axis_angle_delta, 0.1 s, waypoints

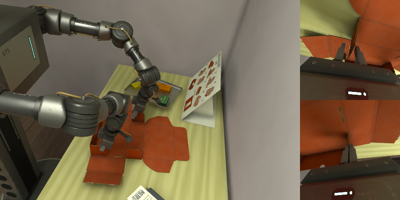R 436 -52 64, -32 -3 -95, 9 -100 0, 2. L 532 205 53, -35 -3 -94, 9 -100 0, 30. Base. Camera 661 -691 917, -4 77 -64, 99 12 8

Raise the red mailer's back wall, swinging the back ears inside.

right position: 0.0 0.1 -0.2; rotation: -0.61 0.80 0.00 0.7; gripper: 0.0
left position: 0.0 0.0 -0.1; rotation: 0.25 0.95 0.18 0.3
base: 0.1 0.0 0.0
